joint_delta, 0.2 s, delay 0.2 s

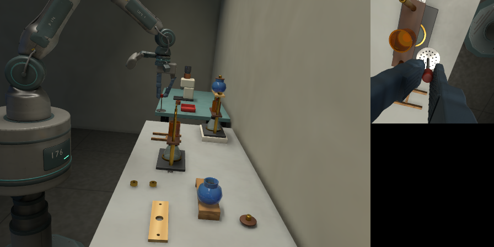R joints -37 23 103 0 54 -71, 446 315 307, -1 0 -100, -95 -30 0, 12. Torso joints 179. Base. Camera 886 -836 557, -25 92 -29, 95 29 10

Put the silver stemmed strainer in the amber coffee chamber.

R524587395494518480494 B500500500
